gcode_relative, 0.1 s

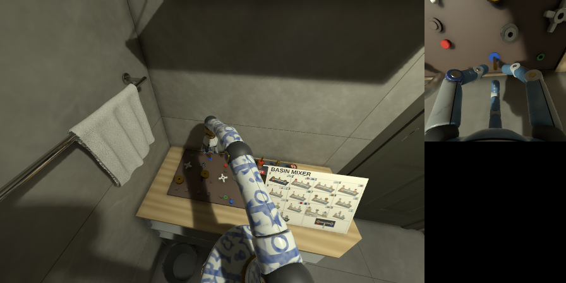R 656 294 96, 7 4 -100, 53 84 7, 29, tips 0 -22 146, 20 11 147, -19 11 147. Base. Camera 21 166 834, 70 13 -71, 18 -98 0

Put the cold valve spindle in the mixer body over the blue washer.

G91 G1 X0.0 Y0.0 Z-0.7 A0.0 B0.0 C0.0 S29.3
